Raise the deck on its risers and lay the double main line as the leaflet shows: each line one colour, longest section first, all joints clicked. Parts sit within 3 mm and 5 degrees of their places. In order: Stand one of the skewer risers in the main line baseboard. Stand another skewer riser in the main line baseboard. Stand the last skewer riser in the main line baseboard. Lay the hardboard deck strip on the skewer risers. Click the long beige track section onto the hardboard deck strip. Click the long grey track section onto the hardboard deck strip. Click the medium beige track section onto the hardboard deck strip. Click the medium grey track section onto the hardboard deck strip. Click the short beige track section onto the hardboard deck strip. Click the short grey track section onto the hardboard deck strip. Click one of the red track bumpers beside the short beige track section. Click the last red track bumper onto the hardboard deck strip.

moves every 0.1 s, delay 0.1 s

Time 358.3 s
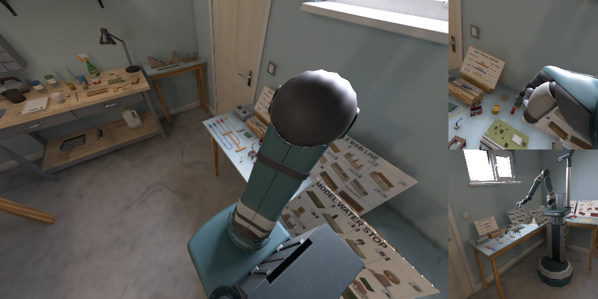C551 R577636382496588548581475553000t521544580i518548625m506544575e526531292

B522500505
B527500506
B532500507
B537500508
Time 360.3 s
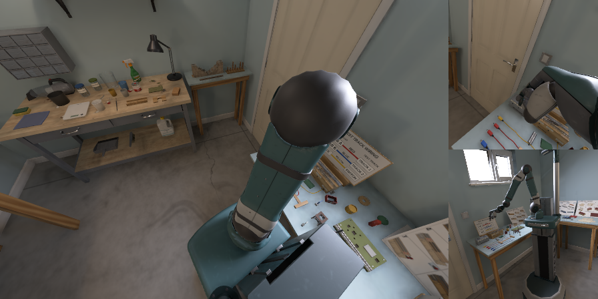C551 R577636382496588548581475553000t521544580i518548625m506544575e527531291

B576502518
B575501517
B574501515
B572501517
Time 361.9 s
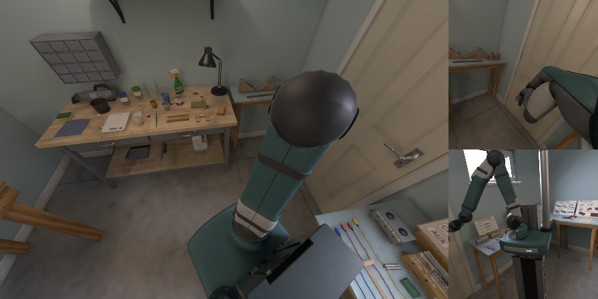C551 R577636382496588548581475553000t521544580i518548625m506544575e527531291

B524500504
B519500504
B514500504
B509500504
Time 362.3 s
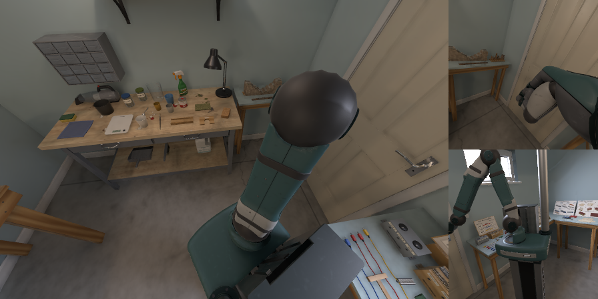C551 R577636382496588548581475553000t521544580i518548625m506544575e527531292

hold
B502500498
B504500490
B508500481
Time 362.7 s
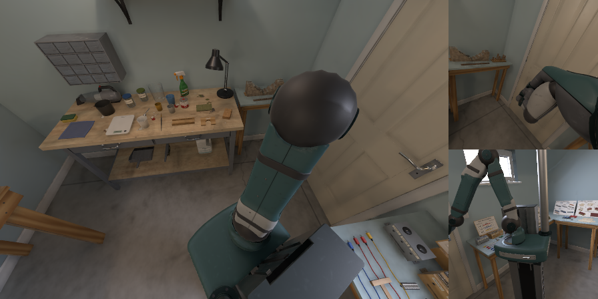C551 R577636382496588548581475553000t521544580i518548625m506544575e527531291

B512500472
B515500464
R501500500 B518500456
B521499449
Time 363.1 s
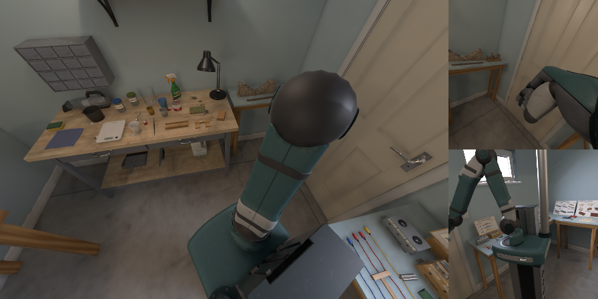C551 R577636382496588548581474553000t521544580i518548625m506544575e527531291

R501500500500500500500 B524499442
B527499437
B529498431
B531498425
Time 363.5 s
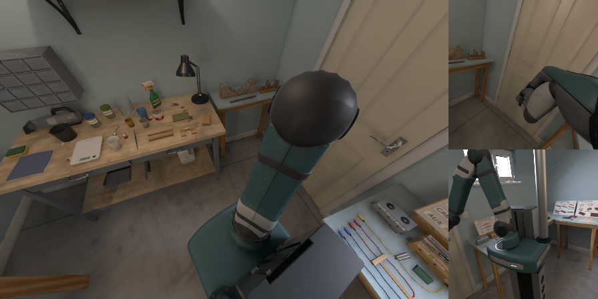C551 R577636382497588548581474553000t521544580i518548625m506544575e527531293

B532498421
B534497419
B535497415
B536497415
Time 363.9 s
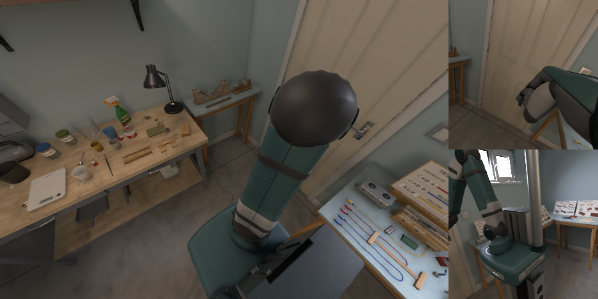C551 R577636382497588548581474553000t521544580i518548625m506544575e527531293

B536497414
B537497413
B536497414
R501500500 B536497416
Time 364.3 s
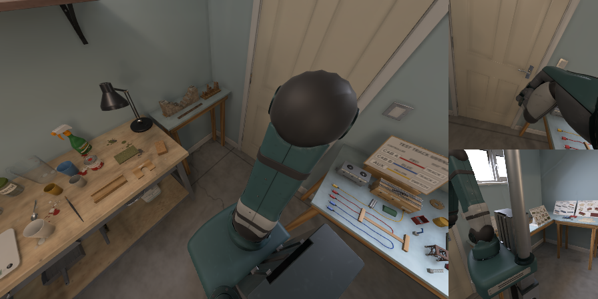C551 R577636382497588548581474553000t521544580i518548625m506544575e527531293

B535497419
B533497422
B531497426
B530497431
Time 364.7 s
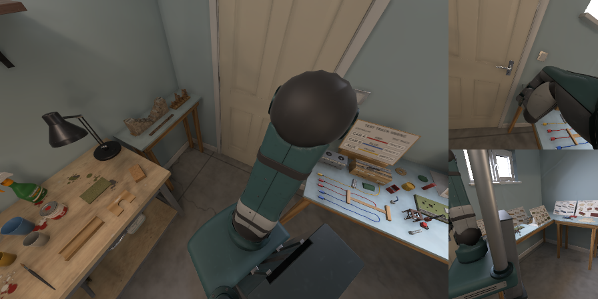C551 R578636382497588548581474553000t521544580i518548625m506544575e527531292

B528498437
B526498442
R500500500 B523498448
B520498454
